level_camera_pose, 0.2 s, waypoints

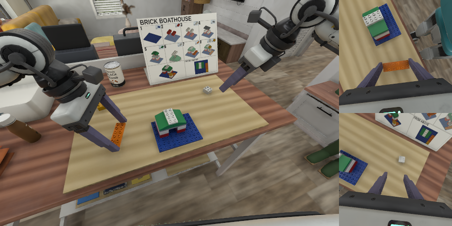R 228 284 398, -23 93 30, 79 0 62, 60. L -161 334 215, 29 96 0, 3 0 -100, 95. Base. Camera 404, 0 75 66, 100 0 0
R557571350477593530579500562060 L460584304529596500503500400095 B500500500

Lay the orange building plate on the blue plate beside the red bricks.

L471578306529596502507500400085
